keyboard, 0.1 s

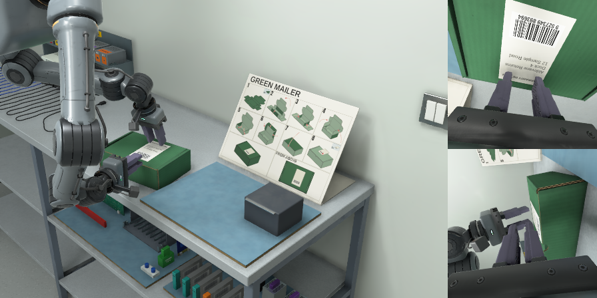R -254 742 1338, 45 4 89, -2 100 -3, 13. L -213 751 1495, 16 95 27, -86 1 50, 35. Base. Camera 1701, 0 47 89, 100 -1 0

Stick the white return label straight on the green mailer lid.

R> d12 r6 s15 z40 L> a7 r1 s11
